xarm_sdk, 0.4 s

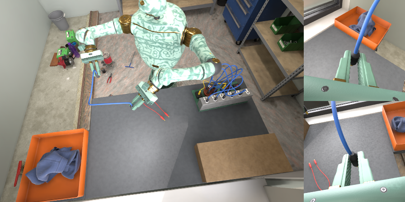R 555 -188 352, 70 48 -53, 57 -82 0, 14. L 669 95 352, 73 -51 -46, -57 -82 0, 14. Base. Camera 912 344 1028, -40 -23 -89, -37 93 -7
right.set_servo_cartesian([554.7, -188.4, 352.3, -180.0, -57.8, 34.5])
right.set_gripper_position(111)
left.set_servo_cartesian([669.2, 94.6, 352.2, -179.7, -62.4, -35.1])
left.set_gripper_position(111)
base.move(0.0, 0.0, 0.0)

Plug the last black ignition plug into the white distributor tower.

right.set_servo_cartesian([554.3, -187.7, 352.5, -180.1, -58.2, 34.6])
right.set_gripper_position(0)
left.set_servo_cartesian([668.8, 95.6, 352.4, -179.8, -62.5, -35.0])
left.set_gripper_position(3)
base.move(-59.2, 71.8, 5.2)
